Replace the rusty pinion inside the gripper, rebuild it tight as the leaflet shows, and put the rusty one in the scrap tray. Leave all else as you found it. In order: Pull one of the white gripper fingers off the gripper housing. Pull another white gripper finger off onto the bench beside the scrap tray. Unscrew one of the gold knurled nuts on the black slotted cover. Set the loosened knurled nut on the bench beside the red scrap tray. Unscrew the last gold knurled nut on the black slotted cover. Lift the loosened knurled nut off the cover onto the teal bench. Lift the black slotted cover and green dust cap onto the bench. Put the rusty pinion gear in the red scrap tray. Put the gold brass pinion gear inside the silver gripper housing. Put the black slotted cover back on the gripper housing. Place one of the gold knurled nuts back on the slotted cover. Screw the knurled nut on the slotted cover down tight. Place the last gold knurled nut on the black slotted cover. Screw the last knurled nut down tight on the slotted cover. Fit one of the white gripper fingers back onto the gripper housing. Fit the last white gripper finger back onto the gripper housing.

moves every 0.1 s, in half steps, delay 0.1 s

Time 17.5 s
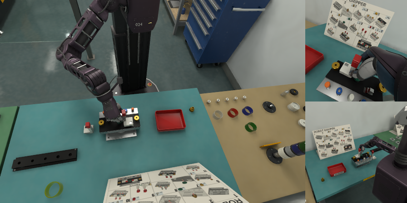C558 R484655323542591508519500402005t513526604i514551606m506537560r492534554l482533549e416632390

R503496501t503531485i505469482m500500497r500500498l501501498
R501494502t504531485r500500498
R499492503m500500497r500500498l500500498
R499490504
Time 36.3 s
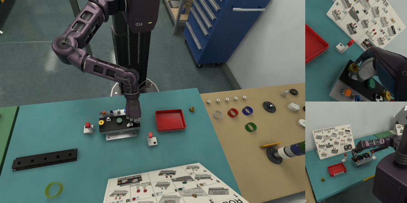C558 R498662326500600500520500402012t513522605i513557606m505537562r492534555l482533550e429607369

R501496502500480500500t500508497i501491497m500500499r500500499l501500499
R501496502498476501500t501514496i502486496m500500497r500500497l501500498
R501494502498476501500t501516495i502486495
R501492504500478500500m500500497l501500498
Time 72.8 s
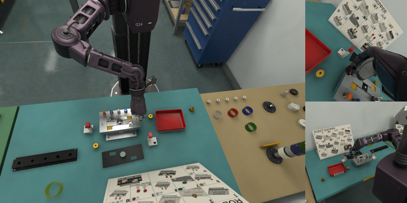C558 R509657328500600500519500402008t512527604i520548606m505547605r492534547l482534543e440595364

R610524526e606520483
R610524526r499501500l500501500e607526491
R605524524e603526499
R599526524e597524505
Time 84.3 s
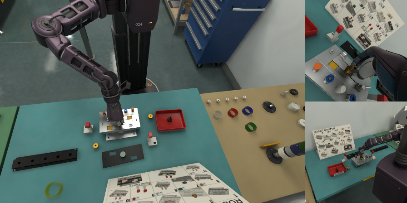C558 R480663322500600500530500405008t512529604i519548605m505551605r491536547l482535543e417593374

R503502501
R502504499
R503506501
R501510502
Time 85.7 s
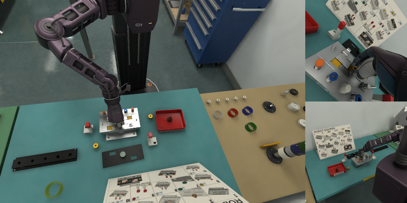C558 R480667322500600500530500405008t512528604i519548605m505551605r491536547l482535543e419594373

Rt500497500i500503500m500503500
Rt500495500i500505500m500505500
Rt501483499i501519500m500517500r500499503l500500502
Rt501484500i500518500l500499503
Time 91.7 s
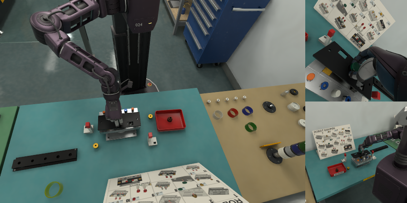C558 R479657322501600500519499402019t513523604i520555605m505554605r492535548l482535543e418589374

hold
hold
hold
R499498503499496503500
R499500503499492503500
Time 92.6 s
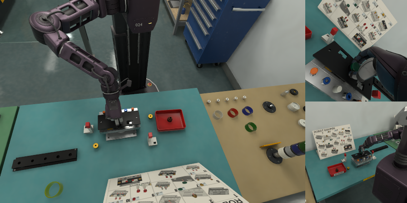C558 R479658322499600500523500403019t513523604i520555605m505554605r492535548l482535543e417589374

R503506503
R503510503
R501510504
R501510502
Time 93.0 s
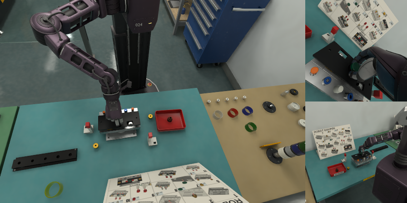C558 R479660322500600500523500403019t513523604i520555605m505554605r492535548l482535543e418590374

R501510502
R501510502
R501508504
R501508504
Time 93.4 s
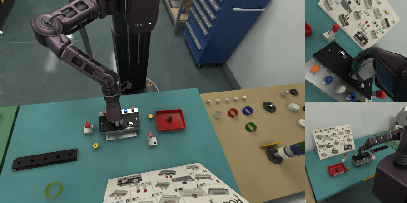C558 R479662322499600500523500403019t513523604i520555605m505554605r492535548l482535543e418592374

R501510502
R501510502
R503508501
R503504503
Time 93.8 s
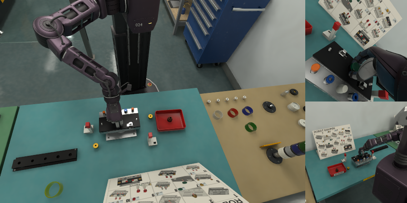C558 R479665322499600500523500403019t513523604i520555605m505554605r492535548l482535543e419593373

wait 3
R501500502t500511497i499494499m500495498r500501499
Rt500504499i500498499m500498499r500501500
R501498502t500499500i500501500m500501500r500499500
Rt500497500i500503500m500503500r500499500
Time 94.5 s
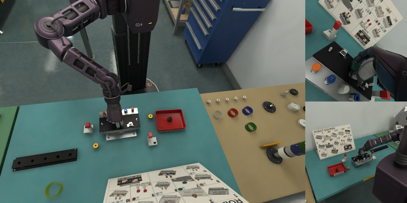C558 R479665322499600500523500403021t513522604i520556605m505555605r492536547l482535543e419593373

Rt500495500i500505500m500505500
Rt500493500i500507500m500508500r500500503l500500501
Rt500495500i500505500m500506500r500499503l500499505
Rt500498500r500499506
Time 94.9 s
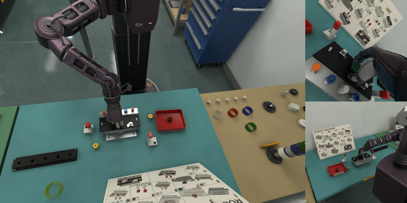C558 R479665322499600500523500403034t513515604i520562605m505562605r492535550l482534545e419593373

Rl500499502
R501498502l500500501
R501494502r500500502l500500501
R501480502
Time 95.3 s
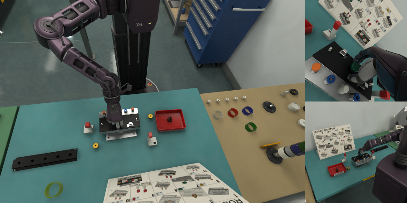C558 R479665322499600500523500403035t513515604i520563605m505563605r492534554l481533548e419593373

R501464502l501499502
R501456502r500500501
R503456501e497472503
R503470503e495478504
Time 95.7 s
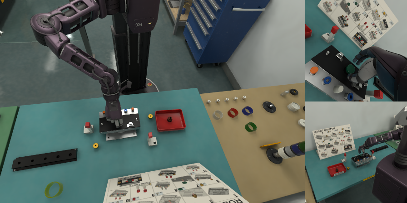C558 R479658322499600500523500403035t513515604i520563605m505563605r492534555l482532550e417589374

hold
hold
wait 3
Rt500499500i500502500
Rt500494501i499508502m500493497
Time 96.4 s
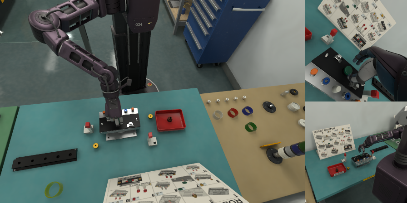C558 R479656322500600500523500403035t513515604i520563605m505563605r492534556l482532550e417588374

Rt500485501i496517501m499479483
Rt500478499i495522499m500474466
Rt500480498i494517497m501482467
Rm501494479
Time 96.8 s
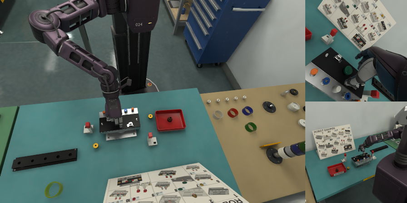C558 R479656322500600500523500403054t512495604i515586605m505537574r492534556l482532550e417588374

Rm500500489
Rm500500494
hold
R508496504t500511501i499488500
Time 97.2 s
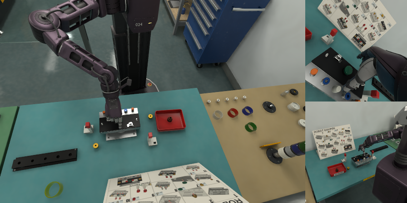C558 R479656322500600500523500403059t512489603i513586605m505537563r492534556l482532550e417588374

R518494509
R539496516500504500500t500514501i500489500
R564504527500506500500t500512500
R585512535500508500500t500505500i500495500
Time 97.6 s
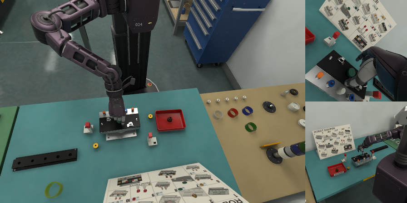C558 R486656325500600500521500402038t513504605i513573605m505536563r492534556l482532550e422588372

R598518539500510500500t500505500
R603526541500510500500t500502500i500498500e591514463
R603536543500512500500t501508500i501494500m500500498r500500499l500501499e602520466
R591546537500510500500t500501500i500497500m500500499r499500500l500501500e595530476
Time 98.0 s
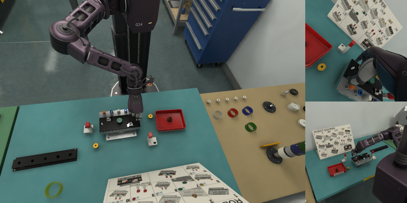C558 R505661332500600500513500401030t513510605i513569605m505536562r492534555l482533550e440591364

R574558532499508498500t500506499i500492499m500500499r500500499l500500499e580544486
R549558521t500498500i500502500m500500501r500500501l500500501e555542494
R525548513
R511532507
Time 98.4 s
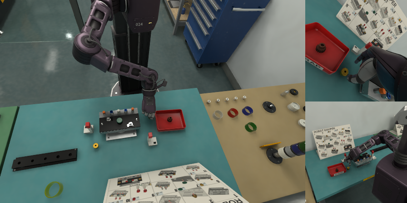C558 R516672336500600500510500400027t513511604i513566605m505536562r492534556l482533550e452599362

Ri500502500
hold
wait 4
R499500503
hold
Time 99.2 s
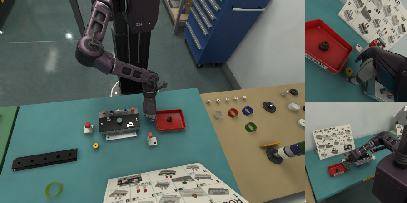C558 R517674337500600500510500400030t513510605i513568605m505536562r492534556l482533550e453601362

hold
R501498502
hold
R501500502t500505500i500495500
R501508504
R502518506t500505500i500495500
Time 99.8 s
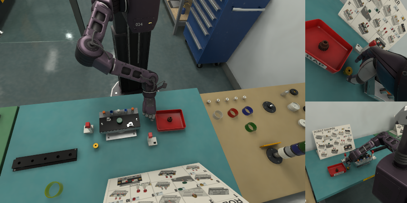C558 R517675337500600500510500400025t513513605i513565605m505536562r492534556l482533550e453601362

R501526504t500504500i500495500
R501528502t500504500i500495500
R501522504t500504500i500495500
R501512504t500504500i500495500
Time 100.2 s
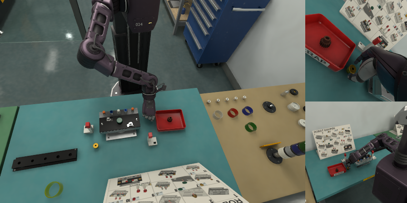C558 R517680337500600500510500400017t513518605i513559605m505536562r492534556l482533550e454605363

Rt500505500i500495500
R501500502t500505500i500495500
Rt500505500i500495500
Rt500503499i500497499r500500499
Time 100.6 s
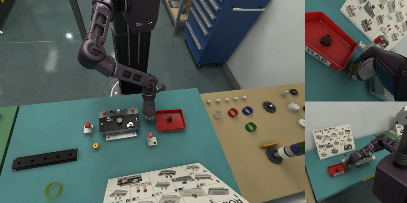C558 R517680337500600500510500401012t513521605i513555606m505536562r492534556l482533550e454605363

Rt500509497i501492497m500500499r500500498l500500499
Rt501514495i502486495m500500497r500500497l501500498
Rt501515495i502485495
Rt501515496m500500497r500500497l501500498
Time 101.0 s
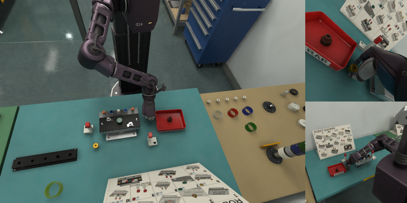C558 R517681337500600500510500400010t513523604i513554605m505537560r492534553l482533549e454605363

Rm500500497l500500498
R501496502r500500498l500500498
R501482502t501514496m500500497r500500498l500500498
R501464502e492472496
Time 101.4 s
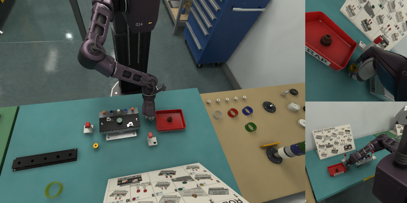C558 R517680337500600500510500400010t513523604i513554605m505537557r492533551l482533546e453604363

R495442497m500500497r500500498l500501498e488458496
R487426494501498502500
R479428488501492502500
R471440482500484500500m500501498r500501498l500501498
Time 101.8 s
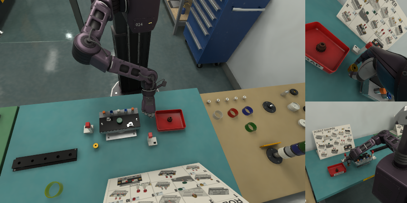C558 R514667336500600500512500401010t513523604i513554605m505537554r492533549l482534544e449596362

R455448473500472500500
R442454467500464500500
R442464465500466500500e427468522
R450476470500472500500r500501500
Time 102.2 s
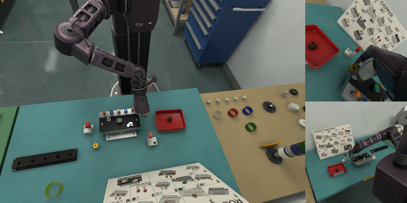C558 R504658329500600500533500406011t513523604i513554605m505538552r492534547l482535543e434589366

R465490478500480500500
R479500488500488500500
R490502495
R497502499r499501499
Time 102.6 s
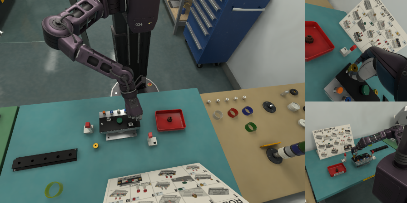C558 R498657326500600500542500409011t513523604i513554605m505538552r492535547l482535543e429588368

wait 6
R501498504
hold
hold
hold
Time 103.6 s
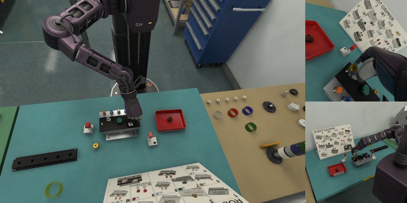C558 R498658326500600500542500409011t513523604i513554605m505538552r491536547l482535543e429588368

R503500501
R504502499
R504504499
R503508501
R501510504
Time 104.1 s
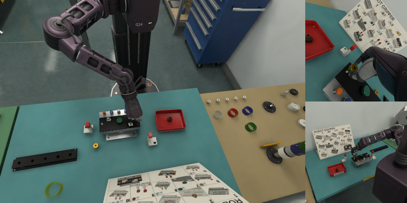C558 R499659325500600500542500409011t513523604i513554605m505538552r491536547l482535543e430589368

R501510504
R501510502
R499510503
R499508503500514500500
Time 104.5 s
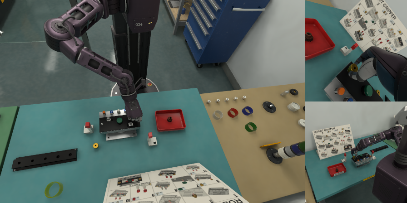C558 R499661325500600500542500409011t513523604i513554605m505538552r491536547l482535543e430590368

R499504503500544500500
R501498502500498500500t499514496
hold
hold
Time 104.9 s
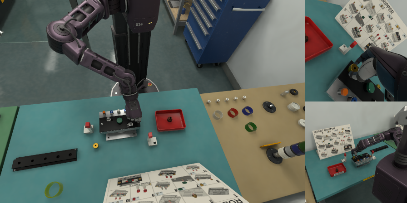C558 R499662326500600500539500408011t513523604i513554605m505538552r491536547l482535543e430591368

hold
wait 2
Rt500513497i502487496
Rt500506499i501494499
Rt500499500i500501500
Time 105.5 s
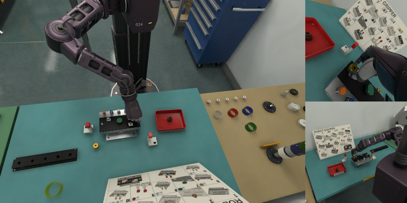C558 R499662325500600500540500408012t513522604i513555605m505538552r491536547l482535543e430591368

Rt500498500i500503500
R501498502
Ri500501500
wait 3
R491498499
R476498491
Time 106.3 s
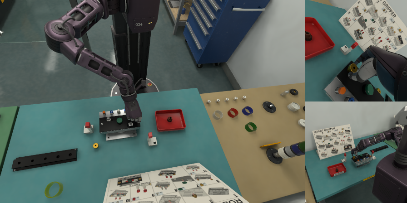C558 R498661325500600500540500408015t513520604i513557605m505538552r491536547l482535543e429591368

R477500482500508500500i500501500m500500502r500499501l500500501e492496503
R494500477500518500500m500499505e513494496
R528500489498524501500m500498506r500500504l500498504
R559500507498524501500i500501500m500499506r500499503l500499503
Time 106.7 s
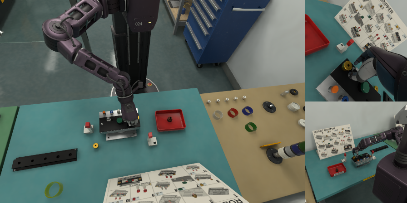C558 R495662322500600501533500405015t513520604i513558605m505537556r491535548l481535543e431591367

R556496534500520500500t501500500m500500504r500498504l501499505
R530496557500516500500t510504501m500501503r500498503l501499503
R483498544498512501500t511509500
R439500514t502503500r500500502l500500501
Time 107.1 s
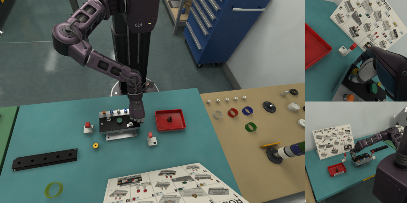C558 R503661328500600500520500402017t512518605i513559605m505536561r491533553l482533548e435592366

R442500477m500500501l500500501e461492515
R469502453i499493499
R525498460r500501501
R566500490
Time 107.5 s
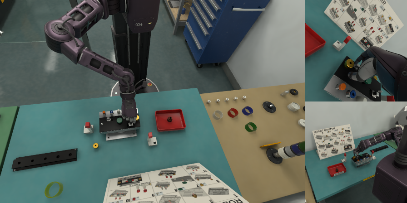C558 R494662323500600500518500402015t513520605i513559605m505536562r491533554l482533549e433591367

R560498526r500501501
R531498553t510505500r500500501
R481498542500500500500t508508499
R439498514t502502500e441494520
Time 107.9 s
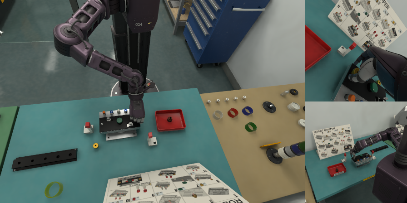C558 R503662328500600500519500402016t512519605i513559605m505536562r492534555l482533550e435592366

R444498479e460492518
R470502455t499499500e492498503
R523498461i500496500e530502488
R566498488i500499500e559498480
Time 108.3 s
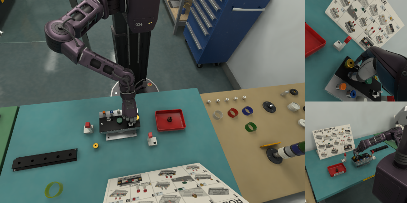C558 R494662323500600500519500402015t513520604i513559605m505536562r492534555l482533550e432591367

R560500526
R531498553t509505501
R481498542t508508500
R437500515t502503500
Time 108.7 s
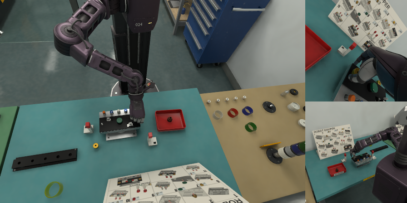C558 R503662328500600500519500402016t512519605i513558605m505536562r492534555l482533550e435591366

R442500479t500501500
R469502453
R525498462t499499500
R566498490e558498478
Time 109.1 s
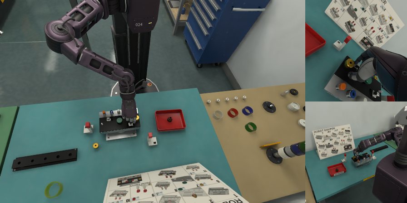C558 R494662323500600500519500402015t513520605i513559605m505536562r492534555l482533550e432592367

R560498526e542498486
R531498553t509505500e509498495
R481500542t508508500e467500509
R439498514t502503500e441498520
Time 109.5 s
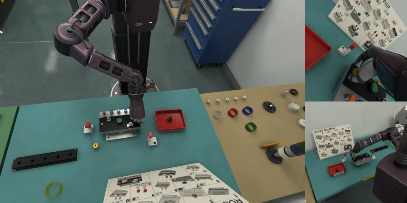C558 R503662328500600500519500402016t512519604i513559605m505536562r492534555l482533550e435591366

R442498477t500501500
R472502455t499499500
R525498462
R566498488e556500479
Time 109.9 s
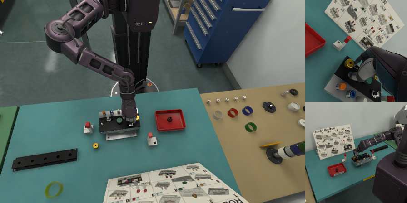C558 R494662323500600500519500402015t513520604i513559605m505536562r492534555l482533550e433592367

R559498524e540500487
R531498553t509506500e507500496
R481498542t508508500e467498509
R437498515t502503500
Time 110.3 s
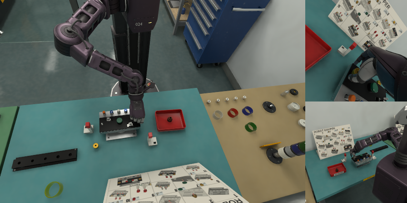C558 R503662328500600500519500402016t512519604i513559605m505536562r492534555l482533550e435591366

R442500479t500501500
R472502455t499499500
R525498460t499499500
R566498488e558498478
